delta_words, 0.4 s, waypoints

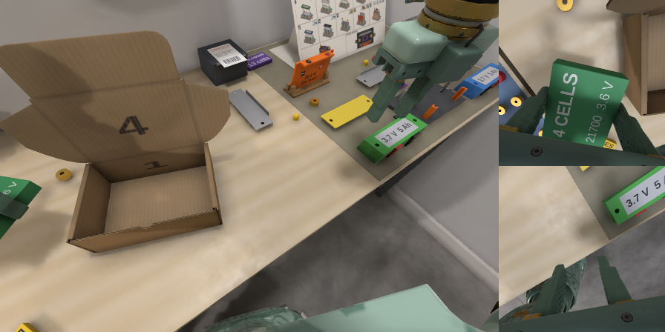R 222 226 262, 0 100 -2, 98 1 22, 40. L -379 285 127, -1 100 0, 99 1 -17, 76. Base. Camera 410, 0 82 57, 100 0 0

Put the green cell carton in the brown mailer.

R away 1 L right 153 down 7 away 56 ccw 23 tipright 1 close 3 B500500500
